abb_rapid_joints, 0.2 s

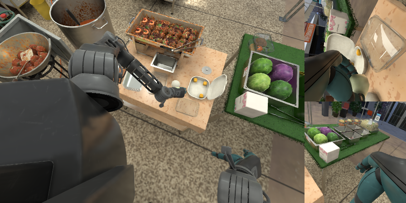R joints 51 27 -63 126 26 -95 84, 451 14 400, 4 29 -96, 100 -6 3, 96, tips 15 -12 123, 21 106 124, 4 106 125, -13 107 122. L joints -17 60 -33 113 156 57 -133, 379 419 106, 15 62 -77, -97 24 -1, 37, tips 15 -19 124, 21 -71 125, 4 -70 125, -12 -65 122. Torso joints 452. Base. Camera 165 56 890, 3 36 -93, 100 -9 0
T_ROB_R: MoveAbsJ [50.9,27.2,-62.7,126.3,26.3,-94.7,83.6], vmax, fine, tool0;
T_ROB_R: g_MoveTo 96.0;
T_ROB_R: Set_thumb [14.9,-12.0,123.1];
T_ROB_R: Set_index [21.1,105.6,124.2];
T_ROB_R: Set_middle [3.9,106.3,125.3];
T_ROB_R: Set_ring [-12.5,106.7,121.6];
T_ROB_L: MoveAbsJ [-17.4,59.8,-32.8,112.9,155.8,56.9,-133.0], vmax, fine, tool0;
T_ROB_L: g_MoveTo 37.1;
T_ROB_L: Set_thumb [15.1,-18.6,124.3];
T_ROB_L: Set_index [21.3,-71.4,125.4];
T_ROB_L: Set_middle [4.0,-70.0,125.2];
T_ROB_L: Set_ring [-12.4,-65.2,121.7];
Set_torso [452.3];
Set_base [0.0,0.0,0.0];

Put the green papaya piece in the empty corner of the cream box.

T_ROB_L: MoveAbsJ [-13.1,63.1,-34.0,108.3,158.2,44.7,-136.7], vmax, fine, tool0;
T_ROB_L: g_MoveTo 22.2;
T_ROB_L: Set_thumb [16.2,-32.3,122.2];
T_ROB_L: Set_index [20.4,-62.5,123.2];
T_ROB_L: Set_middle [4.1,-66.2,124.1];
T_ROB_L: Set_ring [-12.4,-65.1,121.7];
Set_base [0.0,0.2,0.0];
